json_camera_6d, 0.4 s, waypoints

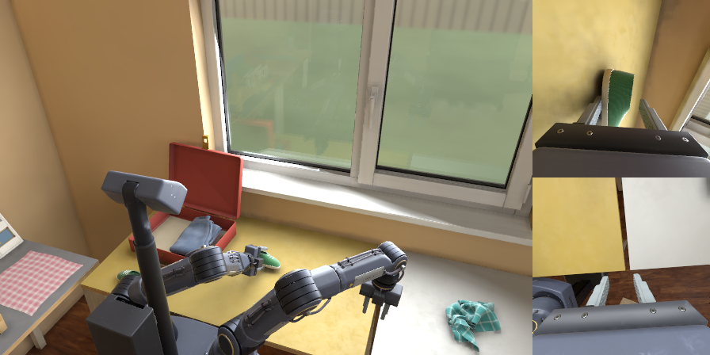R 324 403 1317, -6 83 56, 92 26 -29, 44. L -14 323 1769, 47 5 88, 18 -98 -4, 65. Base. Camera 1245, -3 -85 -52
{"right": {"position": [0.324, 0.403, 1.317], "rotation": [0.388, -0.493, 0.779, 0.919, 0.265, -0.291], "gripper": 0.044}, "left": {"position": [-0.014, 0.323, 1.769], "rotation": [-0.863, -0.180, 0.471, 0.184, -0.982, -0.039], "gripper": 0.065}, "base": [0.000, 0.000, 0.000]}

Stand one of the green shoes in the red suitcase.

{"right": {"position": [0.324, 0.403, 1.317], "rotation": [0.388, -0.493, 0.779, 0.919, 0.264, -0.291], "gripper": 0.044}, "left": {"position": [-0.022, 0.331, 1.751], "rotation": [-0.870, -0.170, 0.464, 0.215, -0.976, 0.046], "gripper": 0.080}, "base": [0.000, 0.000, 0.000]}
